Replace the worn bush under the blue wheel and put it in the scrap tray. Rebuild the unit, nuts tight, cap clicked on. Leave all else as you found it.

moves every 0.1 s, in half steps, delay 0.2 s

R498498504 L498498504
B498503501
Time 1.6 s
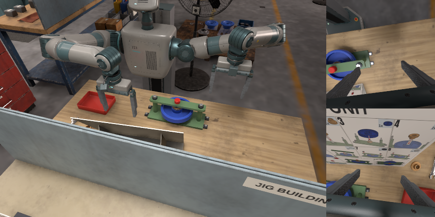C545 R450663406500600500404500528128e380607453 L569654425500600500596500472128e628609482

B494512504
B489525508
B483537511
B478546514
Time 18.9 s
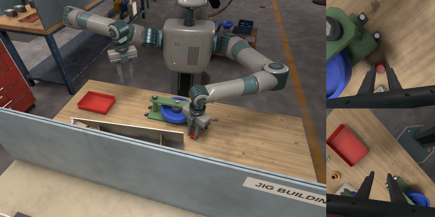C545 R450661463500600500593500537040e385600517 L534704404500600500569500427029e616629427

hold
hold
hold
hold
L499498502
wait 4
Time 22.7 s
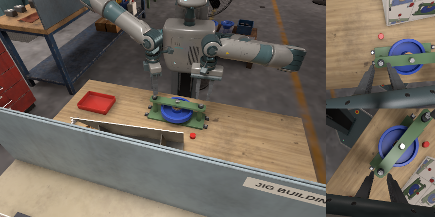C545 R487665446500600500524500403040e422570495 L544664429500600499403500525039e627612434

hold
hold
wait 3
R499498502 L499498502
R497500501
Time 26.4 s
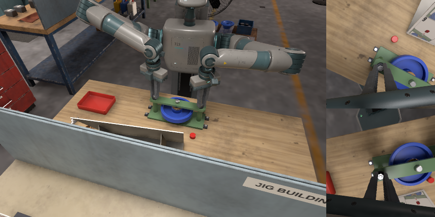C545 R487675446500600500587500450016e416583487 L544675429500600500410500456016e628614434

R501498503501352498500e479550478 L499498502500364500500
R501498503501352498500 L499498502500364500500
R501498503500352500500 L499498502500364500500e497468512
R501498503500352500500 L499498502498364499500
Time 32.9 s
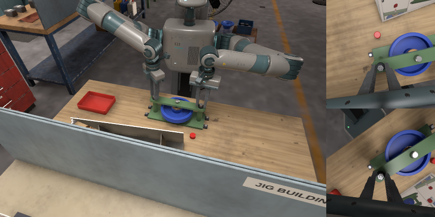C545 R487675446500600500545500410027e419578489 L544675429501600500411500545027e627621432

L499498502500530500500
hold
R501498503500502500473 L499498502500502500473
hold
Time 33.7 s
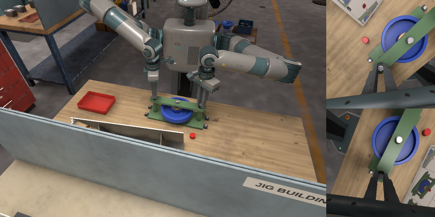C545 R487675446500600500502500400016e423573491 L544675429501600500438500579016e627624431

R501498503500408500500e475536483 L501498503500408500500
R501498503500376500500 L501498503500376500500
R501498503500364500500 L501498503498364499500e503470508
R501498503500358500500 L501498503498360499500
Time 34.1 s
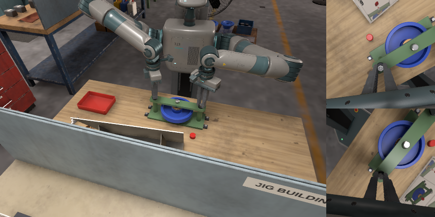C545 R487675446500600500532500405016e421576490 L544675429500600500418500557016e627622432

R501498503500358500500 L501498503498358499500
R501498503501358498500e471554477 L499498502498358499500e501468509
R501498503501358498500 L499498502500358500500
R501498503501358498500 L499498502500358500500
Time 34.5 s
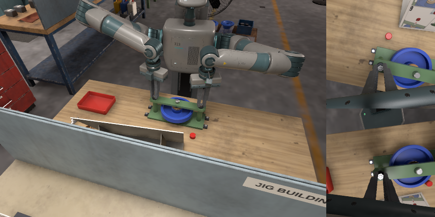C545 R487675446499600500590501457016e416584486 L544675429500600500402500481016e628617433

R501498503501358498500e480550481 L499498502500356500500e500466511
R501498503501358498500 L499498502500356500500
R500498504501358498500 L499498502498358499500
R500498504500358500500e486546481 L499498502498358499500e497464514
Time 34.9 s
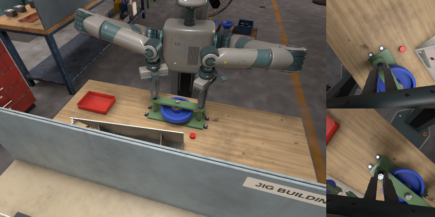C545 R487675446500600500594500535016e412592483 L544675429500600500446500416016e629612435

R500498504500358500500 L499498502498358499500
R500498504500358500500e490542483 L499498502498358499500e494460515
R501498503500356500500 L499498502500358500500
R501498503500356500500e494540482 L500498500500358500500e494460515
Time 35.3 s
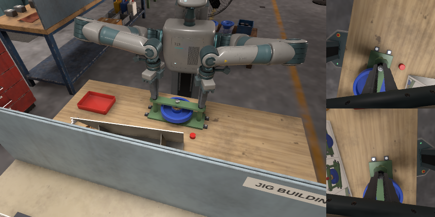C545 R487675446500600499531501595016e409601480 L544675429500600500532500405016e629604438

R501498503502358501500 L500498500498356499500
R499498502502358501500 L500498500498356499500
R499498502502358501500e495538485 L500498500498358499500e489460517
R499498502500358500500 L500498500498358499500
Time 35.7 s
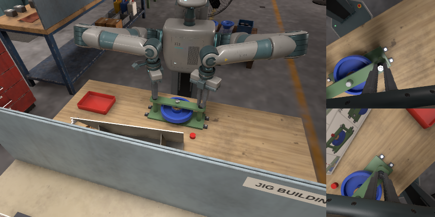C545 R487675446500600499461500592016e408606478 L544675430500600500586500449016e628599440

R499498502500358500500 L500498500498358499500e485454522
R499498502500358500500 L500498500498358499500
R499498502500358500500e502534486 L500498500498358499500
R501498503500358500500 L500498500498358499500e479452526
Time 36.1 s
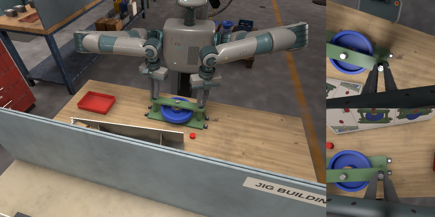C545 R487674446500600500407500536016e407612475 L544675430500600500596500527016e627593443

R501498503500368500500 L500498500498368499500
R501498503500406500500 L500498500498406499500
R501498503500448500500 L500498500498448499500
hold
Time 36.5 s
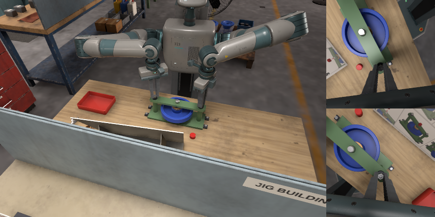C545 R487674446500600500408500461016e407617473 L544675429500600500550500586016e624585447

hold
hold
R501498503500500500511 L500498500500502500511
hold
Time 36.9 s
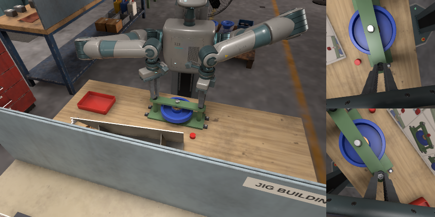C545 R487674446500600500415500448016e407619473 L544675429500600500537500593016e623582449

hold
hold
hold
R499498502500530500500 L501498503498530499500
R499498502500574500500e500480506 L501498503500574500500e509526484
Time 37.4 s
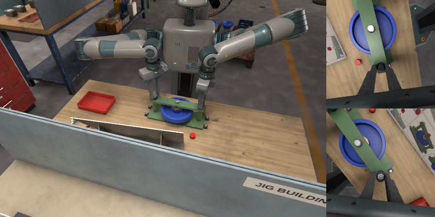C545 R487674446500600500415500448027e407619473 L544675429500600501537499593027e623583448

R499498502500616500500 L501500503500614500500
R502498501500638500500 L501500503500636500500
R501498503500644500500e502466512 L501500503500644500500e514552471
R501498503500646500500 L501498503500648500500
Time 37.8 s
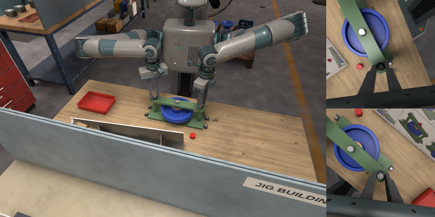C545 R486674446500600500403500477027e407617474 L544674429501600500565500576027e624586447

R501498503500648500500e504462512 L501498503500648500500e510548476
R501498503500648500500 L501498503500648500500
R501498503500648500500e505462513 L502498501500648500500e505546476
R501498503500648500500 L502500501501648498500
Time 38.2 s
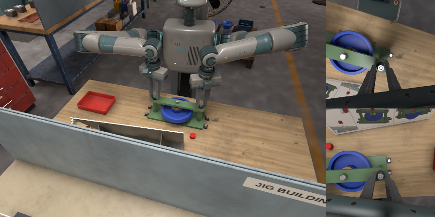C545 R487674446500600500417500556027e407611476 L544675429500600500600500504027e627594442

R501498503500648500500 L500500500500648500500e501540481
R499498502500648500500e509462515 L499500502500648500500
R500498500498648499500 L501498503500648500500
R501498503498648499500 L501498503500648500500
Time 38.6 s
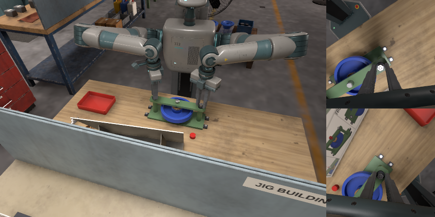C545 R487674446500600500486500599027e408604478 L544675429500600500570500429027e628601439

R501498503500648500500e513458516 L501498503500648500500
R501498503500648500500 L501500503500648500500
R499498502500648500500 L499498502500648500500e495536485
R501498503500648500500 L501498503500648500500
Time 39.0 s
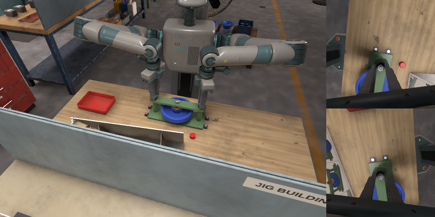C545 R487675446500600500564500577027e410598481 L544675429500600500494500400027e629608436

R499498502500648500500e521454517 L501498503500648500500
R501498503500648500500 L499500502500648500500
R500498500500648500500 L502500501500648500500e494532489
R502498501500648500500 L500498500500648500500
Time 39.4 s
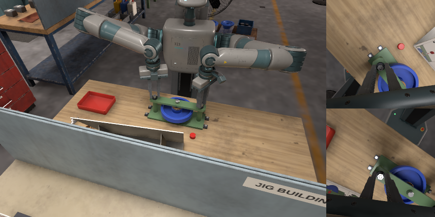C545 R487675446500600500600500504027e412590484 L544674429500600500422500438027e629614434

R499498502499648502500e534446518 L501498503500648500500
R499496502499648502500 L501498503500648500500
R501496503500634500500 L501498503500634500500
R501498503500612500500 L501500503500610500500
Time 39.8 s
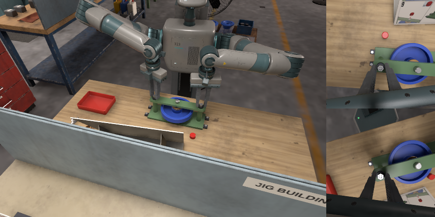C545 R487675446500600500570500428027e416582487 L544675429500600500401500516027e628619432

R499498502500576500500 L499500502500576500500e495514496
R499498502500542500500 L499500502500542500500
hold
R499498502500506500473 L499496502500506500473
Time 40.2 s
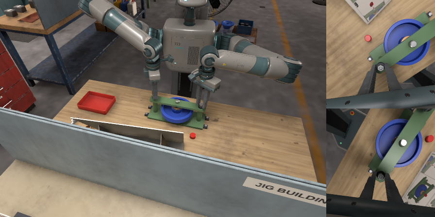C545 R487675446500600500510500401027e421575490 L544675429501600500432500574027e627624431

hold
hold
hold
hold
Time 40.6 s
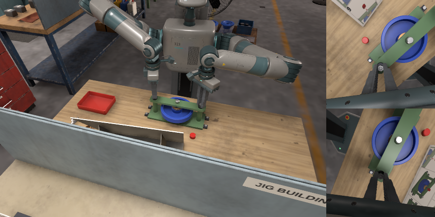C545 R487674446500600500502500400016e422574491 L544675429501600500439500579016e627623431

R501500503500472500500e497508492 L501498503500470500500
R501500503500428500500 L501498503500428500500
R501500503500388500500 L501498503498390499500
R501500503500368500500 L501498503498368499500
R501500503500360500500 L501498503498360499500e505472509
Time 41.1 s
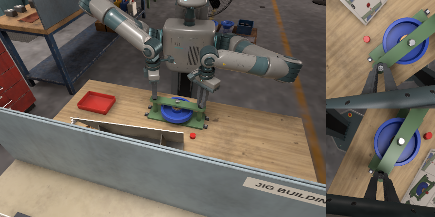C545 R487674446500600500524500403016e420577490 L544675429500600500423500564016e627622432

R501500503500358500500e469554476 L501498503498358499500
R501500503500356500500 L501498503498358499500
R501500503500356500500 L499498502498358499500
R501500503500356500500e477552477 L499498502500358500500e502468512
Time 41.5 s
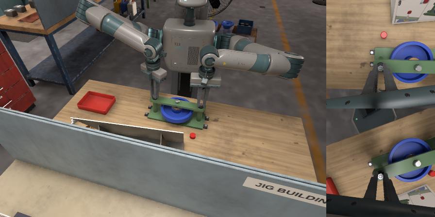C545 R487674446500600500585500447016e415585486 L544675429500600500400500491016e628617433

R501500503501358498500 L499498502500358500500
R501500503501358498500 L499498502498358499500
R501500503501358498500e484546481 L499498502498358499500e499464513
R501500503500358500500 L499498502498358499500
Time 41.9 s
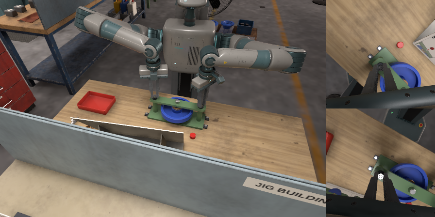C545 R487674446500600500599500516016e412591483 L544675429500600500430500429016e629613435

R501500503500358500500 L499498502498358499500
R501500503500358500500e488546482 L499498502498356499500e497464512
R501500503500356500500 L499498502500356500500
R501500503500356500500 L499498502499358502500e496462516
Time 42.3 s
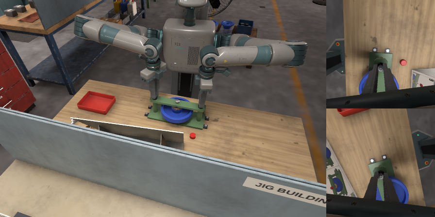C545 R487674446500600500558501582016e410598481 L544674429501600500503500400016e629607437

R501500503500358500500 L500498500498358499500
R501500503500358500500e493540484 L500498500498358499500e492458518
R499498502502358501500 L500498500498358499500
R499498502502358501500 L500498500498358499500
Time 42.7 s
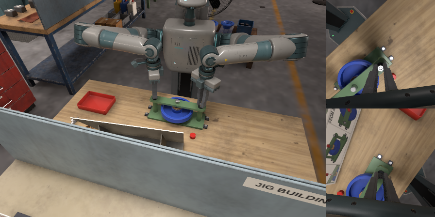C545 R487674446500600499480501598016e408605478 L544674430500600500574500433016e628601439

R499498502502358501500e497538486 L500498500498358499500e488456519
R499498502500358500500 L500498500498356499500
R501500503500358500500e499532487 L500498500498356499500
R501500503500358500500 L500498500498358499500e481452525
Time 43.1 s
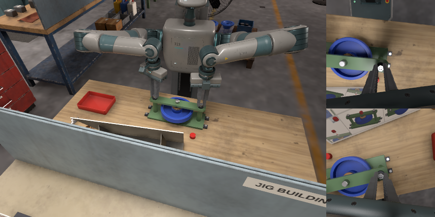C545 R487674446500600500416500554016e407612476 L544674430500600501600500507016e627594442

R501500503500358500500 L500498500498358499500
R501500503500384500500 L500498500498386499500
R501500503500428500500 L500498500498428499500
hold
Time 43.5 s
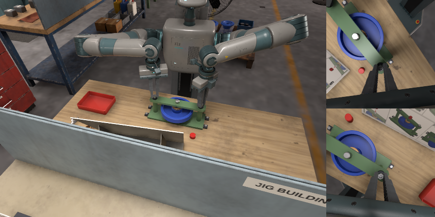C545 R487674446500600500403500477016e407617474 L544674430500600501564500577016e625586447

hold
hold
hold
R501500503500500500511 L500498500498502499511
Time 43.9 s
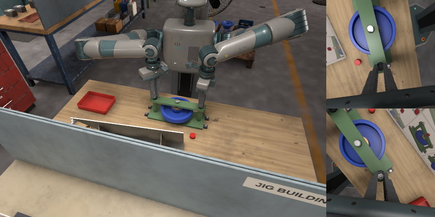C545 R487674446500600500414500448016e407619473 L544674429500600500537500593016e624583448

hold
hold
hold
R499498502500510500500 L501498503500510500500
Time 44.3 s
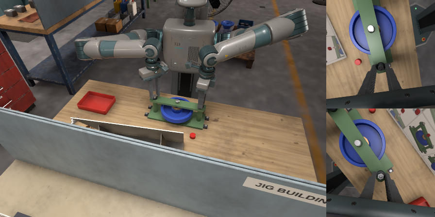C545 R487674446500600500415500448027e407619473 L544674429500600500537500593027e623583448

R499498502500550500500e500486504 L501498503500550500500e505518489
R499498502500596500500 L501498503500596500500
R501498503500628500500 L501498503500628500500
R503498503500642500500e502466512 L501500503500642500500e514552471
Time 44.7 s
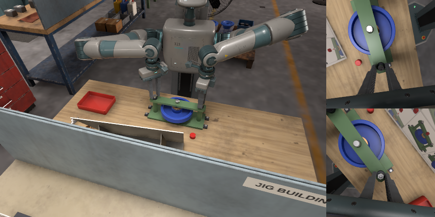C545 R487674446500600500411500454027e407619473 L544674429500600500544500590027e624583448

R501498503500646500500 L502500501500646500500
R501498503500648500500 L502498501500648500500
R499498502500648500500e504462512 L501498503501648498500e506548474
R502498501500648500500 L501498503501648498500
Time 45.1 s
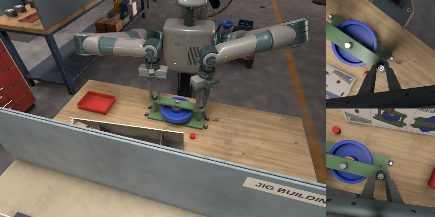C545 R487674446500600500404500527027e407613475 L544674429500600500594500535027e626591444

R502498501500648500500 L501500503501648498500e502542479
R501498503500648500500 L501500503500648500500
R499498502500648500500e507460516 L500500500500648500500
R499496502500648500500 L501498503500648500500
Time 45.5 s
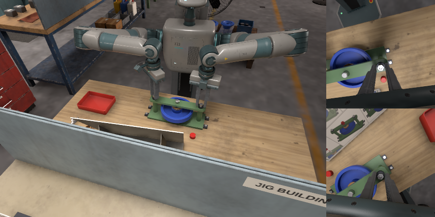C545 R487674446500600500456500590027e408607477 L544674429500600500589500454027e628598440

R501496503498648499500 L499498502500648500500e499540482
R501498503498648499500 L501498503500648500500
R501498503500648500500e513458516 L501500503500648500500
R499498502500648500500 L501498503500648500500
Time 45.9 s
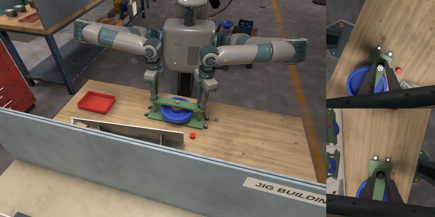C545 R487674446500600500547500588027e409599480 L544674429500600500515500401027e629607437

R502498501500648500500 L502498501500648500500e495538485
R502498501500648500500 L501498503500648500500
R501498503500648500500e523452518 L499498502500648500500e495534487
R499498502500648500500 L499500502500648500500
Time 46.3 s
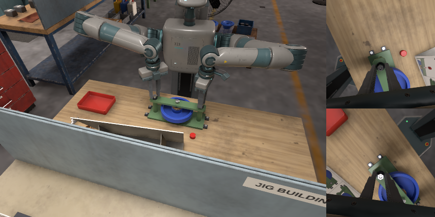C545 R487674446500600500594500535027e411593483 L544674429500600500445500416027e629612435

R499498502499648502500 L499500502500648500500
R501498503500648500500 L501498503500648500500e494534489
R501498503500648500500e535446521 L501500503500648500500
R499498502500644500500 L501498503500642500500
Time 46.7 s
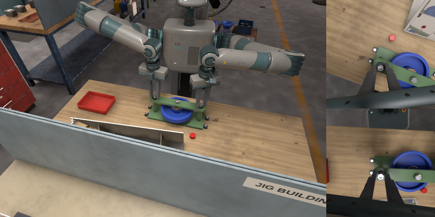C545 R487674446500600500589500453027e414585486 L544674429500600500401500485027e628618433

R499496502499624502500 L501500503500622500500
R499496502500596500500 L499498502500596500500
R501498503500558500500 L499500502500560500500
L499498502
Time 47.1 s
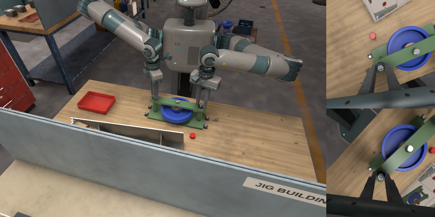C545 R487674446500600500528500404027e420576490 L544674429500600500420500560027e627622431

R499500502
R499498502500502500473 L501498503500502500473
hold
hold
